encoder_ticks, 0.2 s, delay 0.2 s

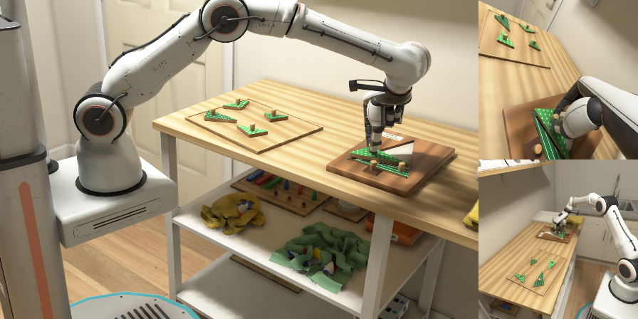R joints 38 45 65 14 88 -129, 666 -303 63, 3 -1 -100, 62 79 1, 1, tips 22 51 177, 23 82 178, 9 64 89, -14 61 79, -31 59 72. Torso joints 430. Camera -398 -1090 639, 55 71 -44, 79 -61 1
2482,2558,2782,2205,3044,581,1,22,51,177,23,82,178,9,64,89,-14,61,79,-31,59,72,430

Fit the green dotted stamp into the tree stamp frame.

2483,2563,2787,2211,3034,578,0,23,60,174,24,73,175,9,64,89,-15,61,80,-30,59,73,430
